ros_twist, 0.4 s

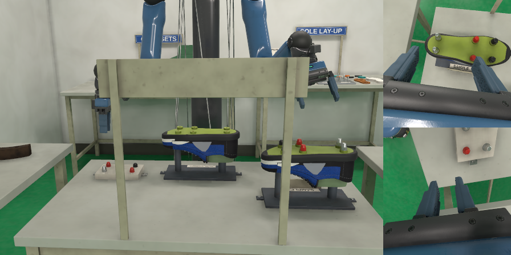R 464 -351 934, 6 -4 -100, 100 7 5, 30. L 640 408 1085, 61 21 -77, 6 -97 -21, 94. Base. Camera 1803 151 1304, -96 -12 -26, -12 99 -2

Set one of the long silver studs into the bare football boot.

right_twist: {linear: {x: 0.107, y: 0.137, z: -0.097}, angular: {x: -0.05, y: 0.12, z: 2.00}}
right_gripper: {position: 0.030}
left_twist: {linear: {x: 0.000, y: 0.000, z: 0.000}, angular: {x: 0.00, y: 0.00, z: 0.00}}
left_gripper: {position: 0.094}
cmd_vel: {linear: {x: 0.000, y: 0.000}, angular: {z: 0.000}}
